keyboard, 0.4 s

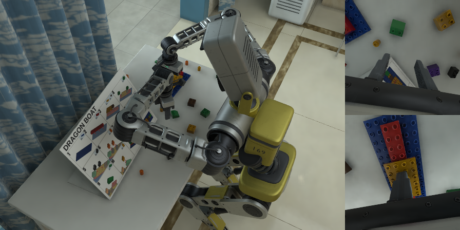R -17 1226 1159, 0 100 0, -85 0 53, 0. L -37 1193 945, 0 100 0, 33 0 -94, 53. Base. Camera 1274, 0 79 61, 100 0 0

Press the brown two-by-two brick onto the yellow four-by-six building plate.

R> r15
